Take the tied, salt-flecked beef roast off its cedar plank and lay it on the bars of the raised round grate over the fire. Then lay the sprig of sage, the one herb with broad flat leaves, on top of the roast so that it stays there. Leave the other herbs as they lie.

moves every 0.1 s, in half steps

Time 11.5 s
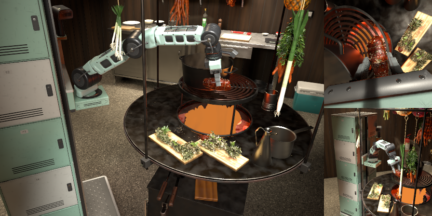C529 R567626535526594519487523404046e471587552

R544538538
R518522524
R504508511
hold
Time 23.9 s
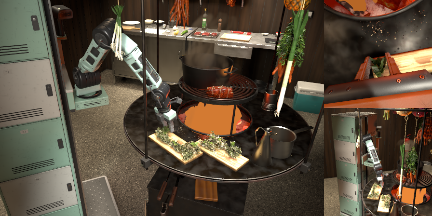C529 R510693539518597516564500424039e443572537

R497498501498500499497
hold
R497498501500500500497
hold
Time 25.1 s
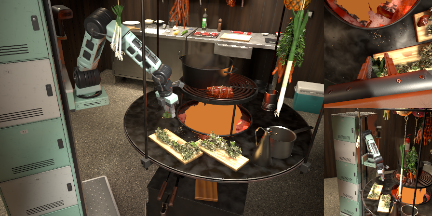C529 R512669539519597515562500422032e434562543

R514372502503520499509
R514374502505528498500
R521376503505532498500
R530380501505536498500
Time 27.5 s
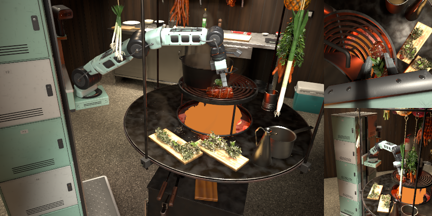C529 R574630541530595506488510401032e474588557

R497524501
hold
R496502503
hold
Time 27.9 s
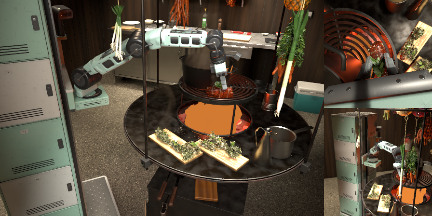C529 R574634540530595506488510401032e474588557

hold
hold
R496498503500500500516
hold
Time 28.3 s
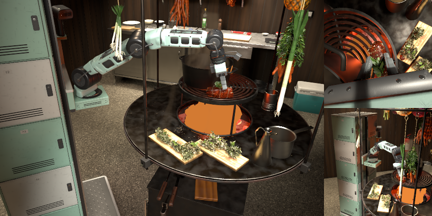C529 R574634540530595506488510401032e474588557

hold
hold
R496492500
R490470498
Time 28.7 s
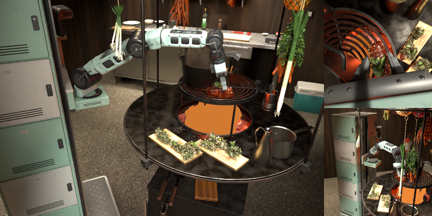C529 R574633540530595506488510401048e474588557

R482444492
R467420487
R454412481500500500520
R440412478
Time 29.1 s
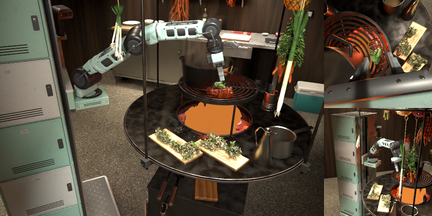C529 R568619537530595506488510401048e471584557

R430422476500500500540e440442483
R425432476500500500531e432440481
R431444477
R455466488
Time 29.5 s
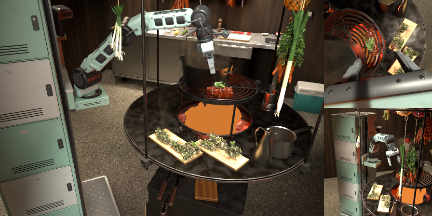C529 R555607532530595506488510401091e459573554

R479484497500500500500
R495496502
hold
hold
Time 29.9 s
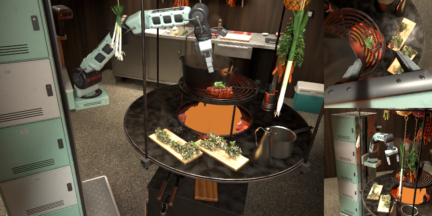C529 R554606532530595506488510401091e457572553

hold
hold
hold
hold
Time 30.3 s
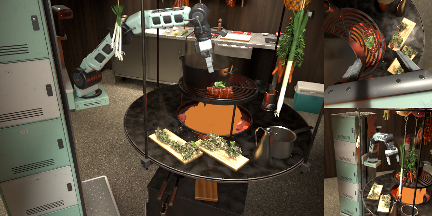C529 R554607532530595506488510401091e457572553

hold
hold
hold
hold
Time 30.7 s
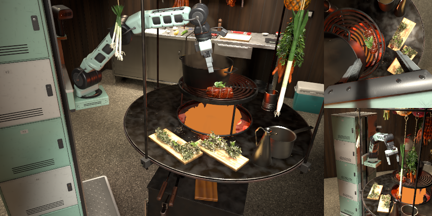C529 R554607532530595506488510401091e457572553

hold
hold
hold
hold
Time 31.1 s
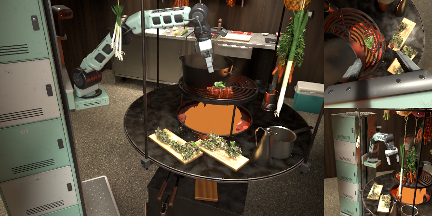C529 R554607532530595506488510401091e457572553

done
